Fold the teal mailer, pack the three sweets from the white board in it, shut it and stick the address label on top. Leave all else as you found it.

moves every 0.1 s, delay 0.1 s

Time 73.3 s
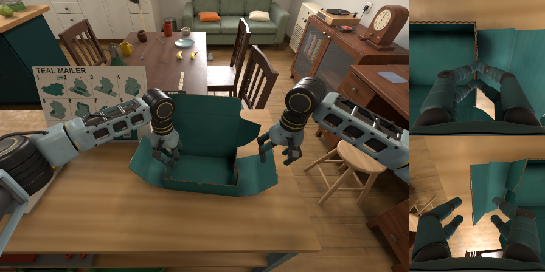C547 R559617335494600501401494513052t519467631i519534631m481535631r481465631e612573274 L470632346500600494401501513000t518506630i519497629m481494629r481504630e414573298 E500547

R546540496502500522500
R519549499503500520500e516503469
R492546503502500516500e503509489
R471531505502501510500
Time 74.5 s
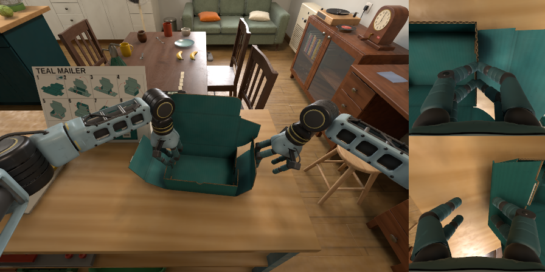C547 R546625337467594504407466513051t519467631i519534631m481534631r481466631e609578275 L470632346500600494401500513000t518506630i519497629m481494629r481504630e414573298 E500547

R449494507
R456501506
R470504505
R484503503
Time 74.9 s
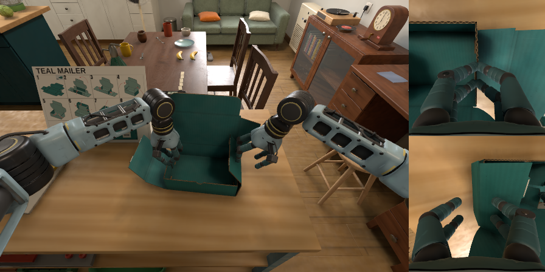C547 R532622339467594504407466513050t519467631i519533631m481534631r481466631e601580282 L470632346500600494401500513000t518506630i519497629m481494629r481504630e414573298 E500547

hold
hold
Ri500503499
hold
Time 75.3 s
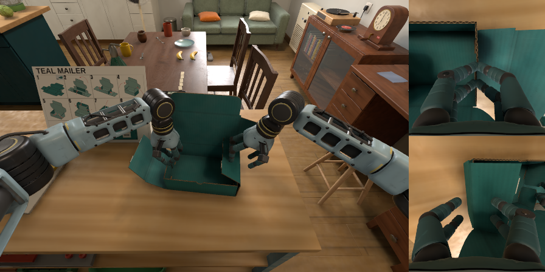C547 R529623339466594504407466513050t519467631i519532631m481534631r481466631e600580283 L470632346500600494401500513000t518506630i519497629m481494629r481504630e414573298 E500547

R493505503500499498500t500495500i500508500m500505500r500496500
R484513506500498494500i500508500m500506500
R478520506501498490500i500508500m500507500r500497500e478501517
R479523503504499487500i500506500
